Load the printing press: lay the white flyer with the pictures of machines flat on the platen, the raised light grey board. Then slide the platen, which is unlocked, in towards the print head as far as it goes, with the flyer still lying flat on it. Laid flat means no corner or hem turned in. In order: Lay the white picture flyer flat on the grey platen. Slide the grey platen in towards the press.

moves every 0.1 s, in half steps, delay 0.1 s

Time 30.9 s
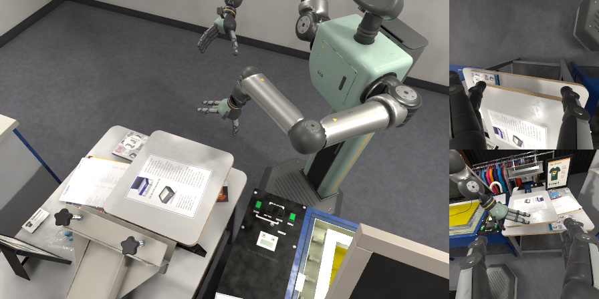C554 R498684505473545415406509534126t500425645i523574647m500574647r477574647e585613587 L502734451467593518581537454126t500575645i523397629m500426647r477397629e562661374

hold
hold
hold
hold
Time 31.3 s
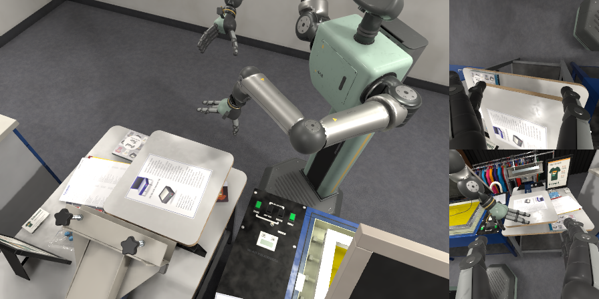C554 R498684505473545415406509534126t500425645i523574647m500574647r477574647e585613587 L502734451467593518581537454126t500575645i523397629m500426647r477397629e562660374

hold
hold
hold
hold
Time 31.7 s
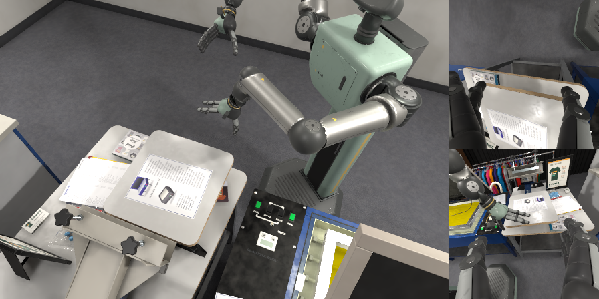C554 R498684505473545415406509534126t500425645i523574647m500574647r477574647e585613587 L502734451467593518581537454126t500575645i523397629m500426647r477397629e562660374

done
